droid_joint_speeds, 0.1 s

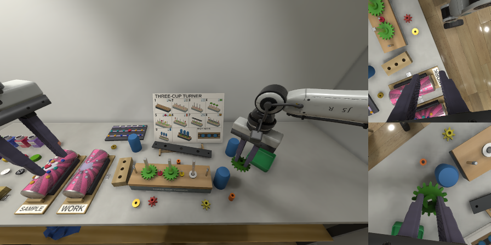R joints 108 35 -111 99 -77 78 -86, 468 -157 170, 0 -1 -100, 55 83 -1, 24. L joints 134 84 -97 129 -61 115 -43, 270 350 328, 0 0 -100, -100 7 0, 37. Torso joints 390. Base. Head 10 38. Camera 155 14 572, 78 13 -61, 17 -99 0

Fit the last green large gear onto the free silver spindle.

[0.14, -0.49, 0.16, -0.14, 0.23, 0.12, -0.03, 0.99, 0.00, 0.00, 0.00, 0.00, 0.00, 0.00, 0.00, 0.71, 0.000, 0.000, 0.000, 0.00, 0.00, 0.00]
